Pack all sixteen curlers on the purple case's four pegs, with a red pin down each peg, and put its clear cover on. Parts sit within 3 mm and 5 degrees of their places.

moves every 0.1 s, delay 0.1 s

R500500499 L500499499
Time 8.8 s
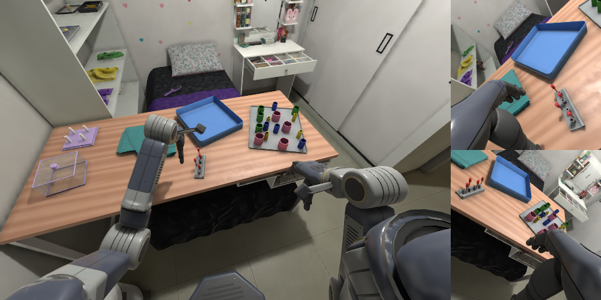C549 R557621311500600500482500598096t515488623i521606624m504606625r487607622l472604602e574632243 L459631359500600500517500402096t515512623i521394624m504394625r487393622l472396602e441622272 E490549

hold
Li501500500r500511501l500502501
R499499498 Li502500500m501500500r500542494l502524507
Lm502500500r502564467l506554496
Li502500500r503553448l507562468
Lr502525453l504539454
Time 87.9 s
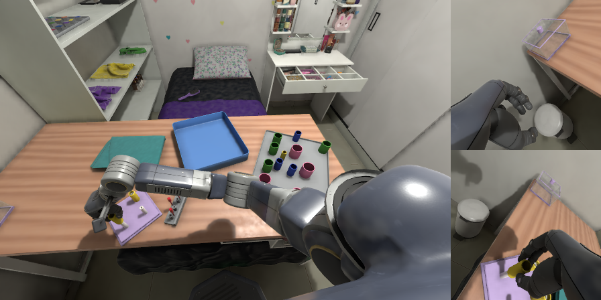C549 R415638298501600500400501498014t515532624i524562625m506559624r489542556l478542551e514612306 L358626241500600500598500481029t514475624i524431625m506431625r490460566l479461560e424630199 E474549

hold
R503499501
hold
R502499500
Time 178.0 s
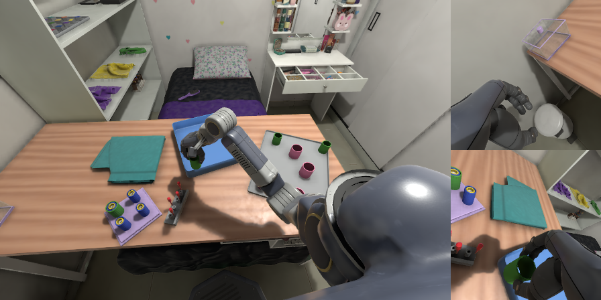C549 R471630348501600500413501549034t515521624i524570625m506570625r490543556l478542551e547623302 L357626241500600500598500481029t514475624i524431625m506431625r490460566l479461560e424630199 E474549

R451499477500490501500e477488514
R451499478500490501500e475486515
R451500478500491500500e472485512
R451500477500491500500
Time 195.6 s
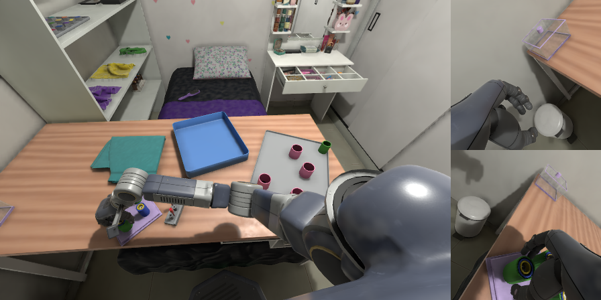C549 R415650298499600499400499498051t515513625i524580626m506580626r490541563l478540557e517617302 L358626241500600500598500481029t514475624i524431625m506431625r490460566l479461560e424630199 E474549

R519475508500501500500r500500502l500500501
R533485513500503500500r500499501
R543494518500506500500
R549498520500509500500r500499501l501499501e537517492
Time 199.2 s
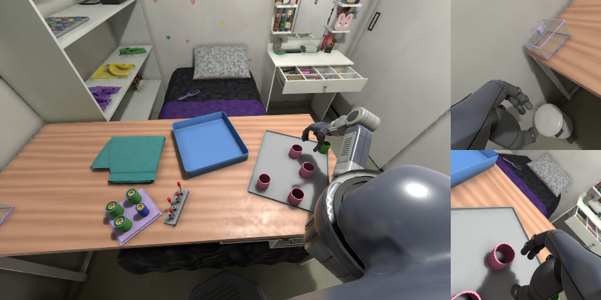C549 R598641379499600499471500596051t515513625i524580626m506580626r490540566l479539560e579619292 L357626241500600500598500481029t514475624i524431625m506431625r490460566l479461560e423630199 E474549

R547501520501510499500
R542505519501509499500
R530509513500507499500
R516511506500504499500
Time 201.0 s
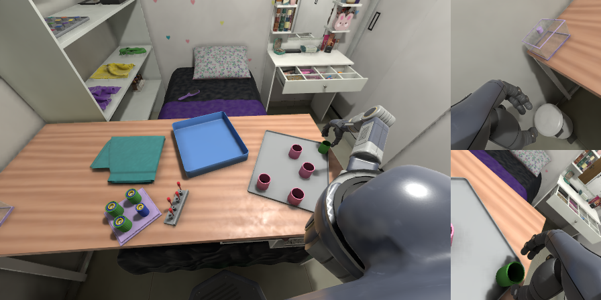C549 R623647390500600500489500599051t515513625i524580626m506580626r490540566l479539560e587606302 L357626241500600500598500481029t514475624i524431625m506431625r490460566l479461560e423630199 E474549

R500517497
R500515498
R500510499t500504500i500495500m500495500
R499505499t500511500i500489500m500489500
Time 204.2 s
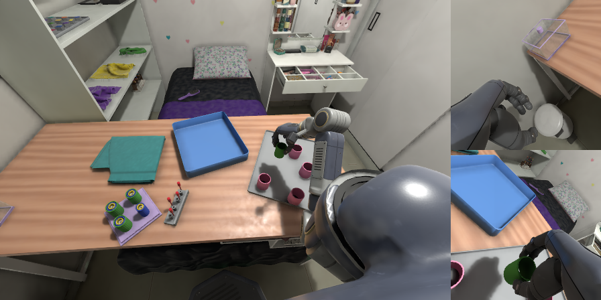C549 R555630362500600500448500586034t515521624i524570626m507570625r489542556l478542551e567628284 L357626241500600500598500481029t514475624i524431625m506431625r490460566l479461560e423630199 E474549

R451499479499489500500
R451500479500489500500t500508499i500496499m500496500r500501500
R451500480500489501500e492504494
R451499480500489501500
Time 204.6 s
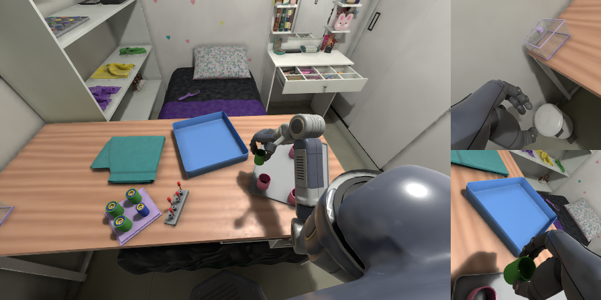C549 R533630353500600500435500576034t515521624i524570626m507570626r490543556l478542551e561631281 L357626241500600500598500481029t514475624i524431625m506431625r490460566l479461560e424630199 E474549

R452499479500489500500l500500501
R452500479500489500500
R451500480500490501500i499497499r500500501l501500501
R451499479500490501500t500508499m500497499
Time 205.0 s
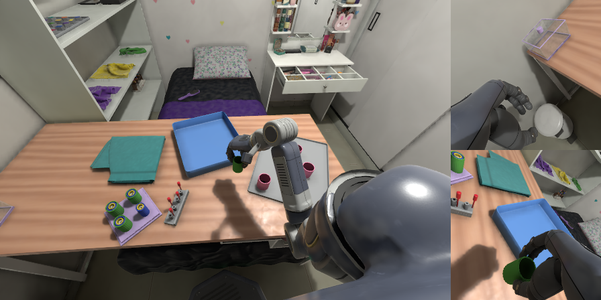C549 R511630345500600500423500564034t515521625i524569626m507570626r490543556l478542551e557632280 L357626241500600500598500481029t514475624i524431625m506431625r490460566l479461560e424630199 E474549

R452499479500489501500t500507499r500499501
R452500480500489501500l500499501
R452500480500490500500
R452499480500490500500t501509498i499496499m499496498e492493521
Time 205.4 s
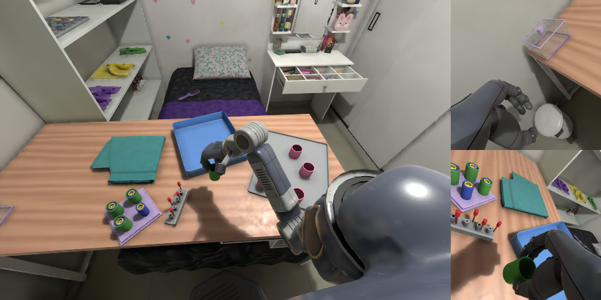C549 R490630336500600500414500551034t515521625i524570625m507571626r490542557l478541552e554631284 L357626241500600500598500481029t514475624i524431625m506431625r490460566l479461560e424630199 E474549

R451499479500489501500e490491523
R451500479500489501500t501510498r500501499l501501499
R452500479500489501500t501511498i500495499m500495499
R452499480500489501500t500512498i500494499
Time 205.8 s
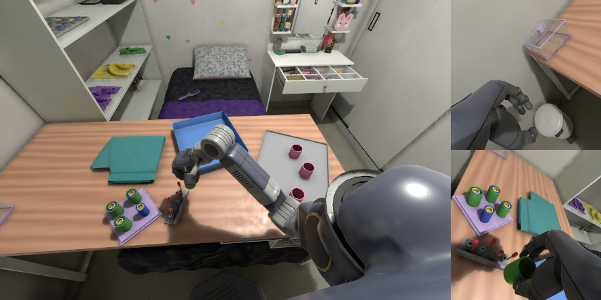C549 R468630327500600500407500536034t515521624i524570625m506571625r490543557l478541552e548628294 L357626241500600500598500481029t514475624i524431625m506431625r490460566l479461560e424630199 E474549

R452499480500490501500r500500499
R452499480500490501500i499494499m500494499
R452499480500489501500m500494498
R453500480500489501500
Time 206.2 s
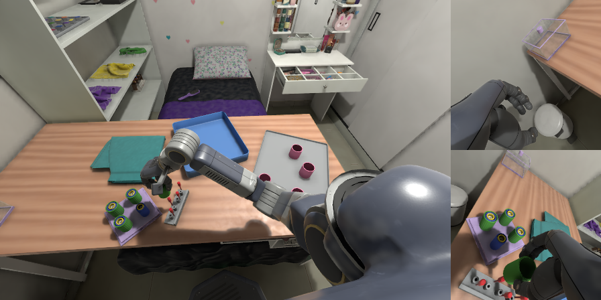C549 R446630318500600500402500521033t514522624i524570625m506571626r490543556l478542551e537622303 L357626241500600500598500481029t514475624i524431625m506431625r490460566l479461560e424630199 E474549

R457504482500491501500
R465509485500492501500e477488506
R479512491500495501500
R492512497
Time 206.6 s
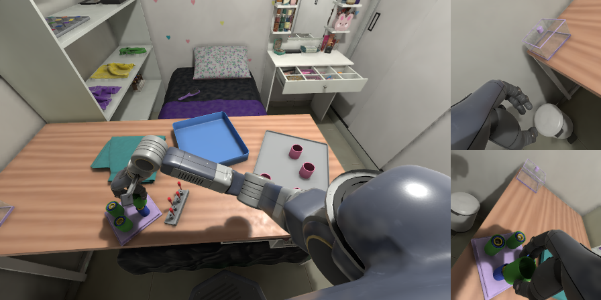C549 R429633311501600500400501507033t514522624i524570625m506570625r490543556l478542551e525616307 L358626241500600500598500481029t514475624i524431625m506431625r490460566l479461560e424630199 E474549

R499507499t501510498i499495499m500495499
Rt501508498i499496499m500496499
hold
hold
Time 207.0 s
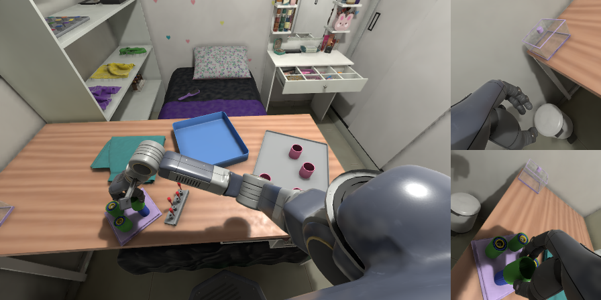C549 R427636310500600500400500507034t515521624i524570625m506571626r490543556l478542551e524616307 L358626241500600500598500481029t514475624i524431625m506431625r490460566l479461560e424630199 E474549

hold
hold
R503499500
R504499500
hold
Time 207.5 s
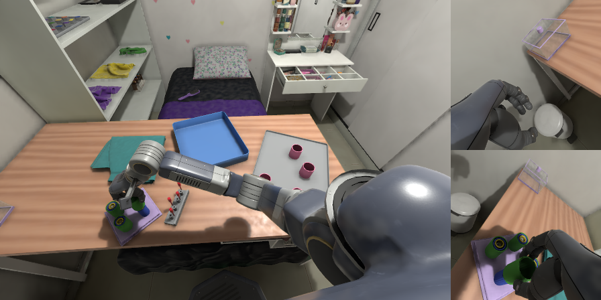C549 R427636310500600500400500507034t515521624i524570625m506571625r490543556l478542551e524616307 L358626241500600500598500481029t514475624i524431625m506431625r490460566l479461560e424630199 E474549

hold
hold
R500502500
R500504499
R501505499
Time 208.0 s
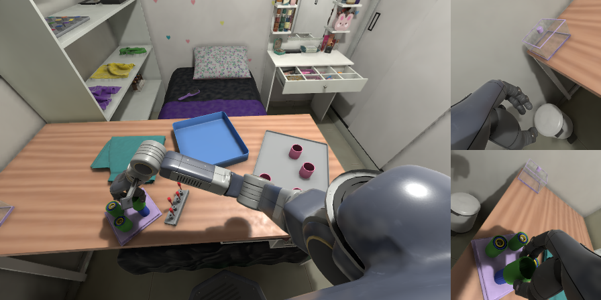C549 R428636311500600500400500507034t515521624i524570625m506571625r490543556l478542551e525617306 L358626241500600500598500481029t514475624i524431625m506431625r490460566l479461560e424630199 E474549

R501505499
R501508499501499500500
R502513499501499501500
R502522499501500502500
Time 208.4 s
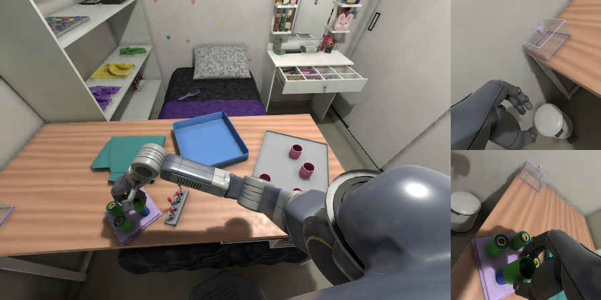C549 R427639310500600500400500506034t515521624i524570625m506571625r490543556l478542551e525618305 L358626241500600500598500481029t514475624i524431625m506431625r490460566l479461560e424630199 E474549

R503528498502500502500
R503524498
R502516499501500501500t501507499i499497499m500497499
R501509500t500502500i500499500m500499500
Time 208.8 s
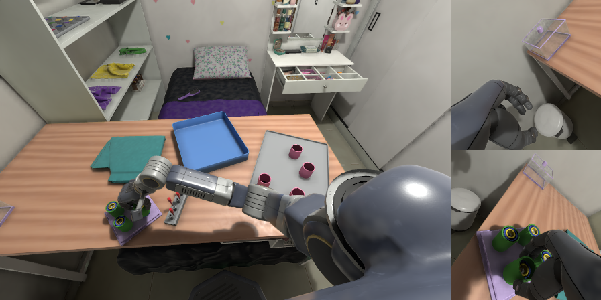C549 R428650310498600502400498506034t515521624i524570625m506571626r490543556l478542551e529622301 L358626241500600500598500481029t514475624i524431625m506431625r490460566l479461560e424630199 E474549

R502504500t500499500i500501500m500501500
Rt500498500i500502500m500502500
R501500499t500497500i500503500m500504500
Rt500496500i500505500m500505500
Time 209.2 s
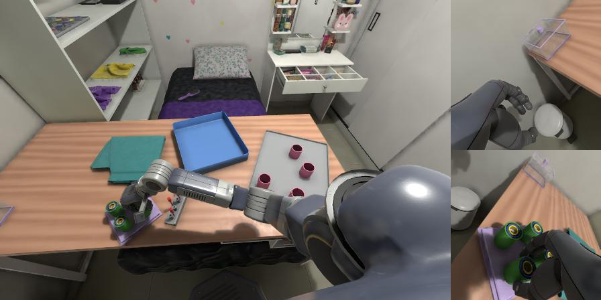C549 R428652310497600503400497506037t515520624i524571625m506572626r490543556l478542551e529623300 L357626241500600500598500481029t514475624i524431625m506431625r490460566l479461560e424630199 E474549

Rt500494500i500508500m500507500r500499502l500499501
Rt500496500r500498506l501498505
Rr500499504l500499504
R502498500r500499503l500499503
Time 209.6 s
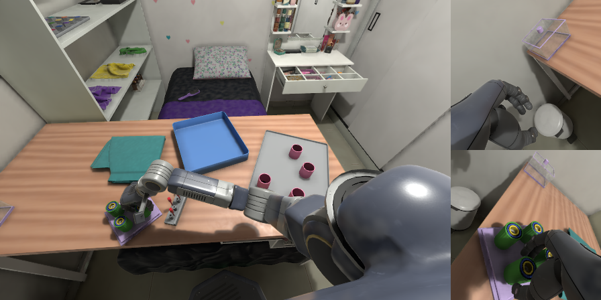C549 R428652310497600503400497506049t515514624i524579625m506579626r490542558l478541553e529623300 L357626241500600500598500481029t514475624i524431625m506431625r490460566l479461560e424630199 E474549

R502492500r500500502l500500502
R502484500
R506476501r500500502
R513473503500501500500r500500502l500500502
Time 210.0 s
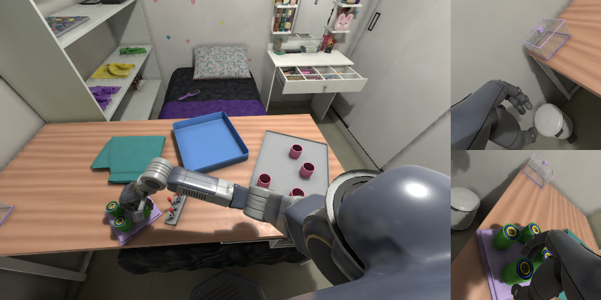C549 R428649310497600503400497506051t515514624i524580625m506580626r490541562l478540556e529622301 L357626241500600500598500481029t514475624i524431625m506431625r490460566l479461560e424630199 E474549

R527480506500503500500r500500502
R540490510500505500500t500495500i500505500m501505499r500500502e526510492
R549496512500508500500l501500501e532515483
R553499513499511500500m500504500r500499501e532517475
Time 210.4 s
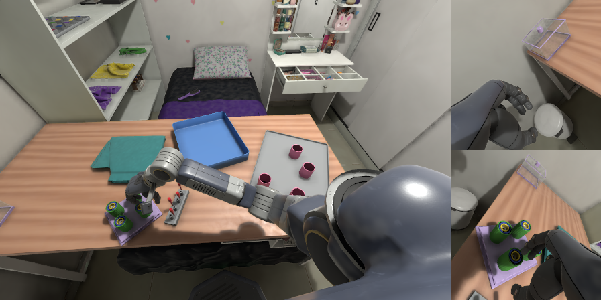C549 R439641313497600503401497510052t515513624i524581625m506581625r490541565l478540558e535624300 L358626241500600500598500481029t514475624i524431625m506431625r490460566l479461560e424630199 E474549

R554500513499512499500i500501500
R554500514499512499500l500499501
R554500514500512499500
R554501513500513499500
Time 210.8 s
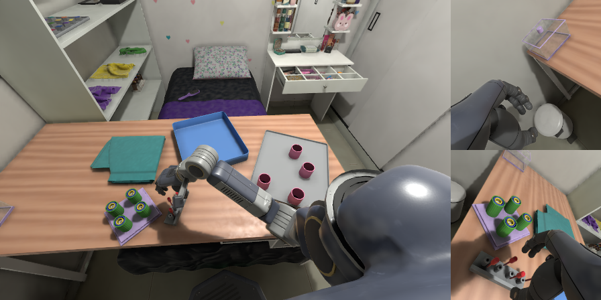C549 R461640319497600502404497527061t514509624i524584625m506585625r490540566l479539559e547631286 L357626241500600500598500481029t514475624i524431625m506431625r490460566l479461560e424630199 E474549

R555501514499513499500
R555500514499512499500
R554500514499512499500
R554501514499512499500
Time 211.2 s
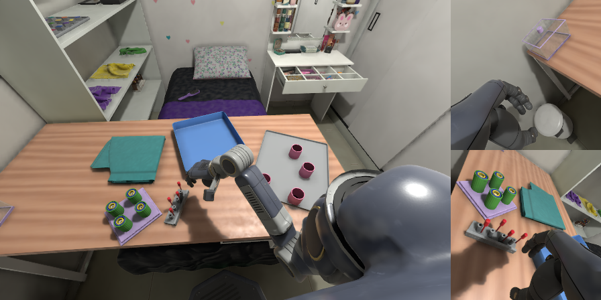C549 R484640325498600502411497545061t514509624i524584625m506585625r490540566l479539560e550635269 L357626241500600500598500481029t514475624i524431625m506431625r490460566l479461560e424630199 E474549

R554501514499512499500
R554500514500512499500
R554500514500512499500
R554500514499512499500
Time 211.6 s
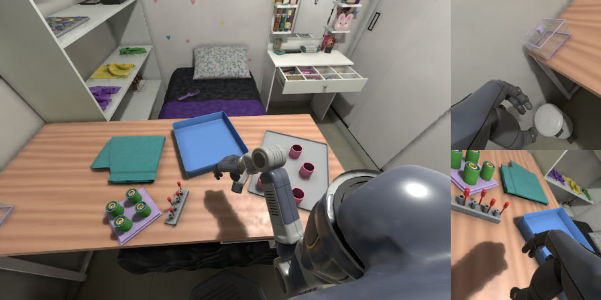C549 R507640332499600502421498561061t514509624i524584625m506585625r490540566l479539560e547636259 L357626241500600500598500481029t514475624i524431625m506431625r490460566l479461560e424630199 E474549

R554500514499513499500
R553501513499512500500
R549504512500511500500
R541507511500509499500
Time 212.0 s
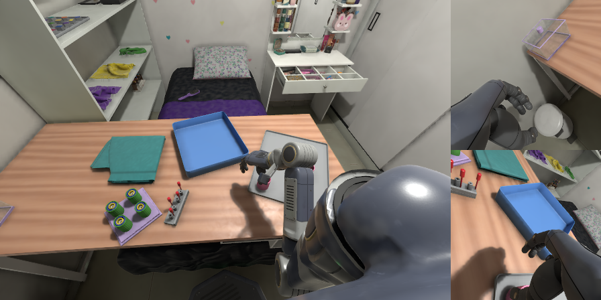C549 R531641338499600500433499574061t514509624i524584625m506585625r490540566l479539560e547636260 L357626241500600500598500481029t514475624i524431625m506431625r490460566l479461560e424630199 E474549

R525511506500506499500
R512511502
R504507500
hold
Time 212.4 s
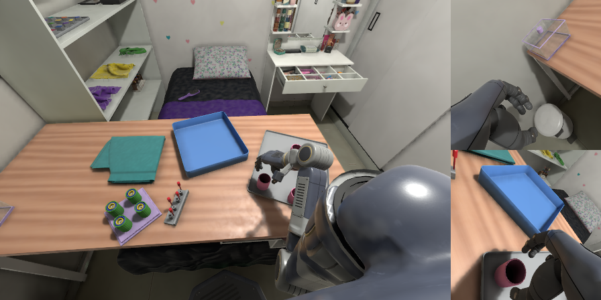C549 R543645341500600500441500580061t514509624i524584625m506585625r490540566l479539560e546636260 L357626241500600500598500481029t514475624i524431625m506431625r490460566l479461560e423630199 E474549

hold
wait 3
R500499499
hold
R500500499
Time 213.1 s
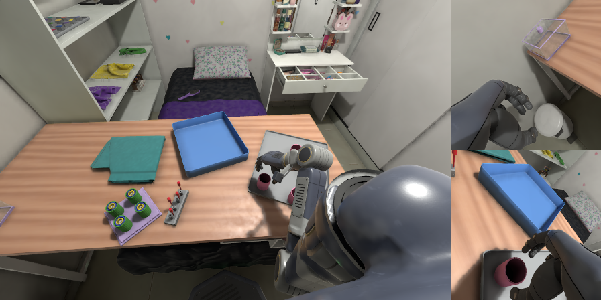C549 R543645341500600500440500580061t514509624i524584625m506585625r490540566l479539560e546636260 L357626241500600500598500481029t514475624i524431625m506431625r490460566l479461560e424630199 E474549

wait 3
R500503500
R500508501
R500514501
R500518500
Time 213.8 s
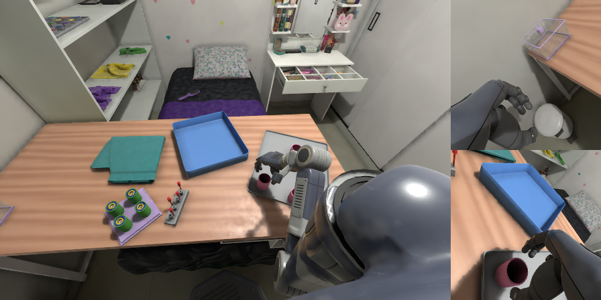C549 R542647341500600500440500580061t514509624i524584625m506585625r490540566l479539560e546636259 L357626241500600500598500481029t514475624i524431625m506431625r490460566l479461560e423630199 E474549

R500516500
R501510499t501505500i500496500m500496500
R501506499t501507500i500493500m500492500
R501503500i500497500m500498499l500501499
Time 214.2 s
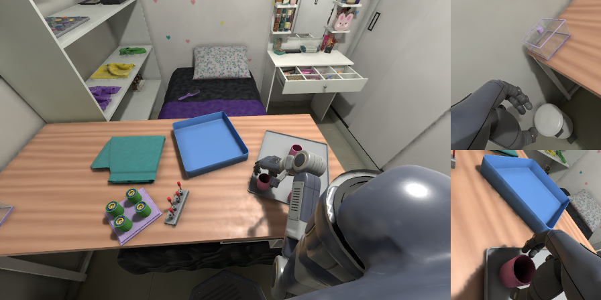C549 R542654342500600500440500580059t515509624i524584625m506584625r490540566l479539560e543636256 L357626241500600500598500481029t514475624i524431625m506431625r490460566l479461560e424630199 E474549

Rt500502500i500497500m500497500l500501500
Rt500504500i500495500m500495500
Rm500496500
Rt500504500i500495500m500495500
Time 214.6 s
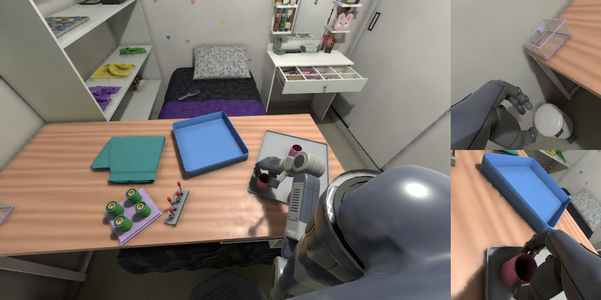C549 R542654342500600500440500580048t515515624i524578625m506578625r490540566l478540559e543636256 L357626241500600500598500481029t514475624i524431625m506431625r490460566l479461560e424630199 E474549

Rt500502500i500499500m501500500
Rt500506499i499497499m500498499r500500499l501500499
R501499499t501511499i499496499m500496499r500500497l501500497
R501493499t501511499i499495500
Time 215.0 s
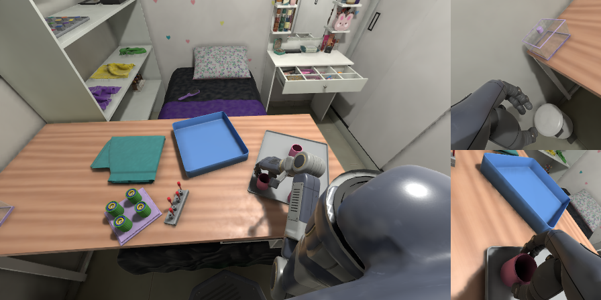C549 R542654342500600500440500580045t515516624i524576625m506576625r490540566l478540560e543636256 L357626241500600500598500481029t514475624i524431625m506431625r490460566l479461560e424630199 E474549

R501485499t501512499i499494500m500494499r500500497
R501472500i499492499r500500497l500500498
R500461499l501500498
R494457498r500500497l501501498e522498524
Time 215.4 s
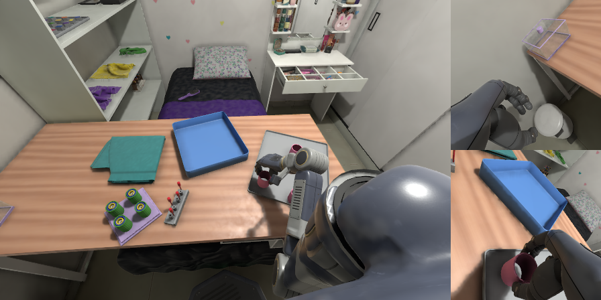C549 R542648342500600501440500580043t515518624i523576626m506575625r490540562l479540556e546636259 L357626241500600500598500481029t514475624i524431625m506431625r490460566l479461560e424630199 E474549

R485460496t501512498r500501497l500501498
R471473493499499500500
R458485490499497500500i500494499r500501497l500500498
R451494488500494500500
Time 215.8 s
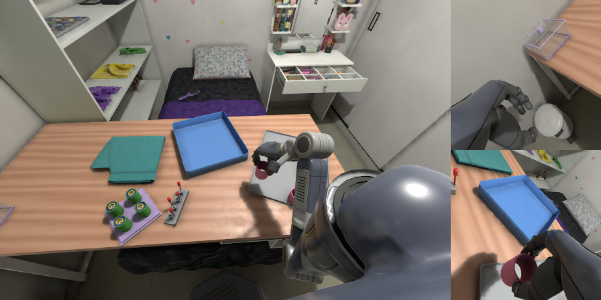C549 R535632340500600500440500580043t515517624i523575625m506574625r490540559l479541554e553635268 L357626241500600500598500481029t514475624i524431625m506431625r490460566l479461560e423630199 E474549

R448498487500491501500r500501498l500501498
R448500487500489501500
R448500488500488500500
R448500488500488500500r499502499
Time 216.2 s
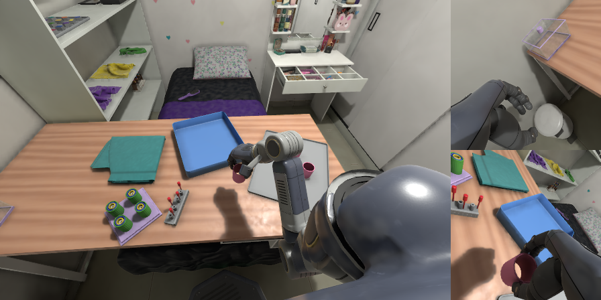C549 R513630335500600500431500572043t515517624i524576625m506574625r490541556l478541552e552635270 L357626241500600500598500481029t514475624i524431625m506431625r490460566l479461560e424630199 E474549

R449500488501489501500
R449500488500489501500e500494525
R448499488500489501500e498492532
R448499488500489501500
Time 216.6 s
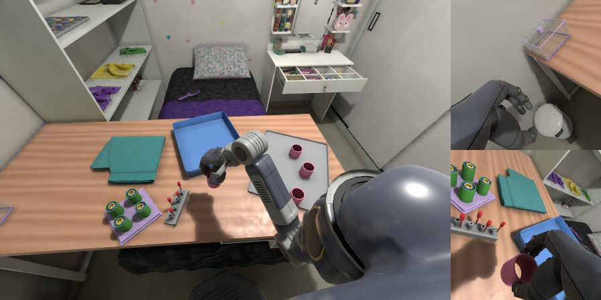C549 R489631330500600500419500559043t515517624i524576625m506574625r490543556l478542551e552633280 L357626241500600500598500481029t514475624i524431625m506431625r490460566l479461560e424630199 E474549

R448499488500488501500
R448499488500488501500
R448499488500489501500
R449499488500489501500
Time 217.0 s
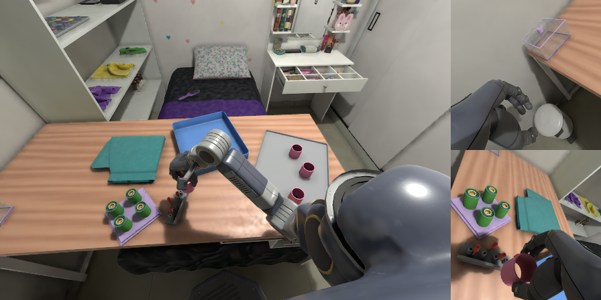C549 R466630325501600500410501543043t515517624i524576625m506574625r490543556l478542551e546628294 L357626241500600500598500481029t514475624i524431625m506431625r490460566l479461560e424630199 E474549

R449499488500489501500
R448499489500489501500
R448499489500489501500
R448499489500489501500e466478515
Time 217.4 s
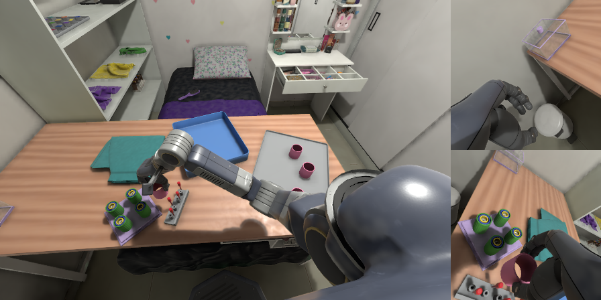C549 R443630319501600500404501528043t515517624i524576625m506574625r490543556l478542551e533620305 L357626241500600500598500481029t514475624i524431625m506431625r490460566l479461560e424630199 E474549

R448499488500489502500e465476512
R449499489500488502500
R450500489500488501500
R454503490500490501500
